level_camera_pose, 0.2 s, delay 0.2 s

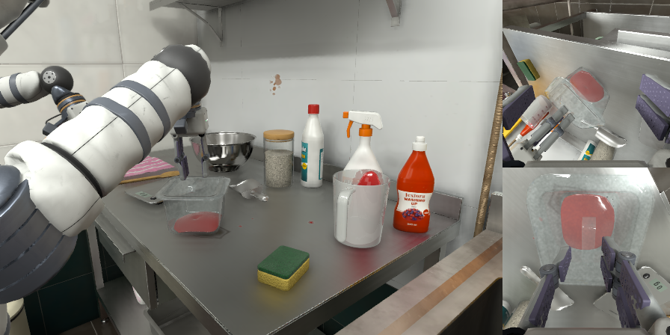R -141 228 805, 4 99 9, -100 4 6, 38. L -335 205 783, 52 82 -23, -50 51 70, 120. Camera 373, 0 27 96, 100 2 0
R465557451504599509400504506038 L416551446552582477450551570120

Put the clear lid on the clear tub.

R464543446504599509400504506038
